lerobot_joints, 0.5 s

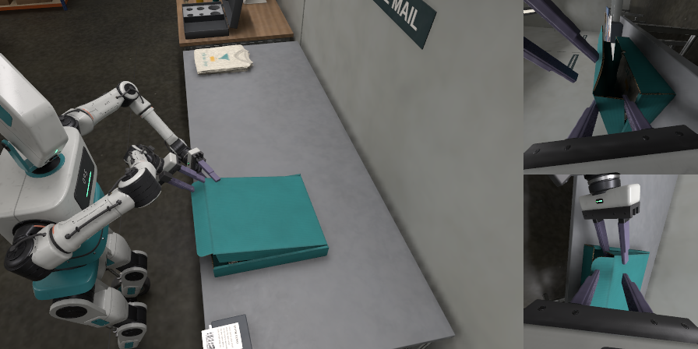R joints 109 -15 -111 99 64 -80 30, 453 122 170, 69 0 -72, 72 1 69, 53. L joints 79 58 -126 92 -128 -42 120, 525 157 110, 51 -85 -11, -21 -1 -98, 55. Torso joints 376. Base. Camera 517 -763 1181, 14 65 -75, 98 -20 1
{"right_j1.pos": 109.5, "right_j2.pos": -15.1, "right_j3.pos": -111.2, "right_j4.pos": 98.6, "right_j5.pos": 64.3, "right_j6.pos": -80.2, "right_j7.pos": 29.6, "right_grip.pos": 41, "left_j1.pos": 78.7, "left_j2.pos": 58.2, "left_j3.pos": -126.3, "left_j4.pos": 92.2, "left_j5.pos": -128.5, "left_j6.pos": -42.4, "left_j7.pos": 119.7, "left_grip.pos": 43, "t1.pos": 375.7, "forward.pos": 0.0, "left.pos": 0.0, "turn_left.pos": 0.0}

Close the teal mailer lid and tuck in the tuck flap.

{"right_j1.pos": 105.1, "right_j2.pos": -16.7, "right_j3.pos": -114.8, "right_j4.pos": 97.8, "right_j5.pos": 56.4, "right_j6.pos": -81.9, "right_j7.pos": 33.2, "right_grip.pos": 41, "left_j1.pos": 80.0, "left_j2.pos": 58.0, "left_j3.pos": -127.4, "left_j4.pos": 92.0, "left_j5.pos": -130.0, "left_j6.pos": -41.8, "left_j7.pos": 121.3, "left_grip.pos": 36, "t1.pos": 375.9, "forward.pos": 0.0, "left.pos": 0.0, "turn_left.pos": 0.0}
